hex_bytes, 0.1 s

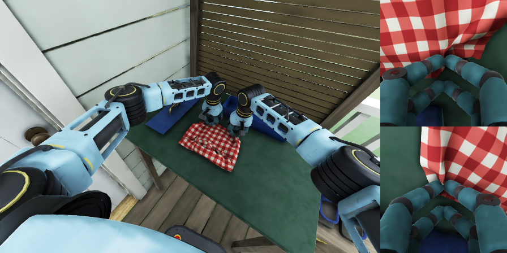R 206 525 415, 2 99 11, -99 0 17, 0, tips 19 -7 133, 19 8 133, -19 5 132, -19 -4 132. L 103 524 479, 7 99 9, -79 0 62, 0, tips 18 8 130, 19 -7 130, -19 -6 129, -19 6 129. Base. Head 23 50. Camera 1364, 0 76 64, 100 0 0

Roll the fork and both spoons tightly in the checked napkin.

8057FF7CB80380081CFFF80080080080080080080080080080080080080C8027BA8008047E4FFF8007F37F7800800800800800800800800800800800800800800
